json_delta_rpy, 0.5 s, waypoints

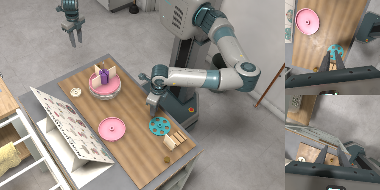R 627 -249 141, 0 0 -100, -96 -26 0, 40. L 570 379 137, 0 -1 -100, -90 -43 0, 20. Base. Camera 1101 863 1175, -42 -45 -79, -78 62 6

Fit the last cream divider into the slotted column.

{"right": {"position": {"x": 0.0, "y": 0.4, "z": 0.0}}, "left": {"position": {"x": 11.5, "y": 144.5, "z": -13.6}, "rotation": {"roll": 0.4, "pitch": 0.1, "yaw": -25.3}}}
